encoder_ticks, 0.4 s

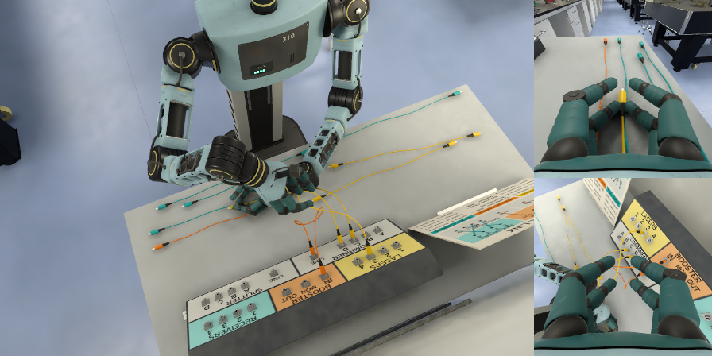R joints 59 31 -24 106 76 -96 82, 525 -99 299, 35 61 -71, 87 -50 0, 19, tips 19 -18 131, 19 18 131, -19 18 131, -19 -18 131. L joints 26 -2 -51 78 79 -52 24, 385 -233 26, -11 -94 -32, -99 12 0, 14, tips 19 15 131, 19 -15 131, -19 -10 130, -19 10 130. Torso joints 641. Base. Camera 767 -259 1075, -37 12 -92, 37 93 -3
2723,2399,1773,3250,2913,956,2986,19,19,-18,131,19,18,131,-19,18,131,-19,-18,131,2348,2027,1464,2936,2952,1459,2324,14,19,15,131,19,-15,131,-19,-10,130,-19,10,130,641,0,0,2048

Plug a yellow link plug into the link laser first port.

2724,2398,1773,3249,2913,956,2986,19,19,-17,131,19,18,131,-19,17,130,-19,-17,130,2348,2028,1464,2933,2952,1458,2324,14,19,15,131,19,-15,131,-22,-7,129,-22,6,128,641,0,0,2048
